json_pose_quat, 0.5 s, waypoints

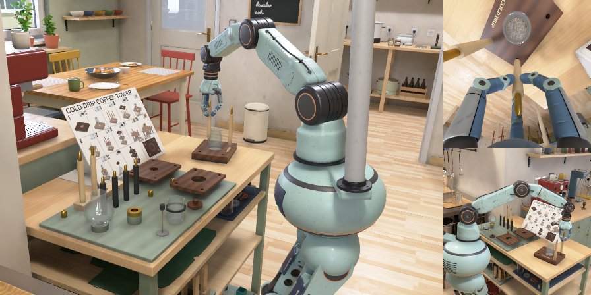R 341 -562 160, 0 0 -100, 99 -14 0, 11, tips 0 -13 145, 12 7 145, -12 7 145. Base. Camera 262 1290 657, 1 -94 -33, -100 -3 4
{"arm": {"position": [0.341, -0.562, 0.160], "rotation": [0.002, -0.754, -0.657, 0.001], "gripper": 0.011, "thumb": [0.000, -0.013, 0.145], "index": [0.012, 0.007, 0.145], "middle": [-0.012, 0.007, 0.145]}, "base": [0.000, 0.000, 0.000]}

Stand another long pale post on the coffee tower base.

{"arm": {"position": [0.340, -0.562, 0.142], "gripper": 0.017, "thumb": [0.000, 0.010, 0.131], "index": [-0.017, -0.012, 0.121], "middle": [0.018, -0.008, 0.122]}}
